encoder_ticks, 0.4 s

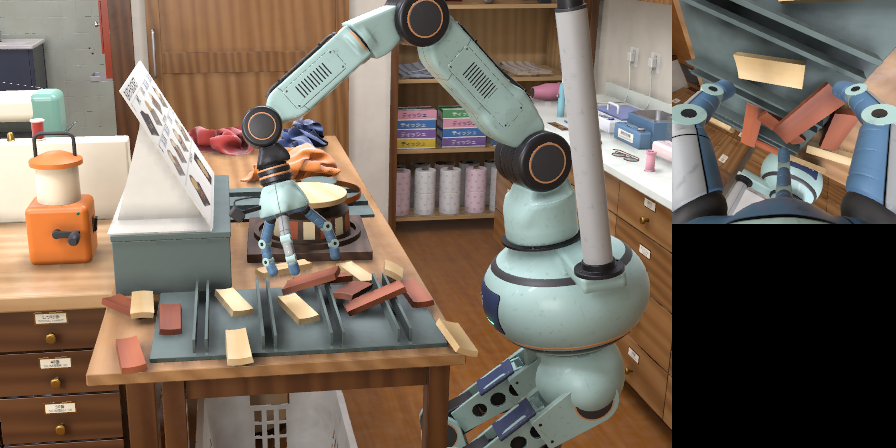R joints -16 26 92 18 64 102, 425 207 82, -26 26 -93, -14 -96 -23, 119, tips 0 -67 147, 58 34 147, -59 34 147. Torso joints 180. Base. Camera 413 1728 633, -3 -95 -30, -100 3 0
1870,2345,3095,2252,2772,3213,119,0,-67,147,58,34,147,-59,34,147,180,0,0,2048

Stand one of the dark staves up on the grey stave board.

1856,2393,2985,2210,2934,2874,91,0,-59,147,41,23,146,-44,25,147,180,0,0,2048
